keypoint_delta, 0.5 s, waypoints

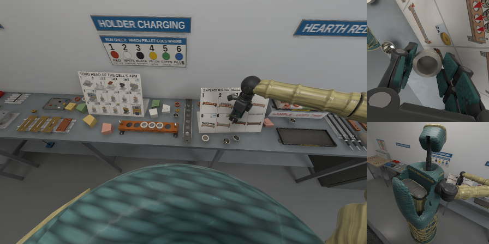R 315 636 497, 1 100 -1, 70 0 72, 44. Base. Camera 1637, 0 81 59, 100 0 0

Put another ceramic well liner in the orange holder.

R305489502518500492482501507 B500500500
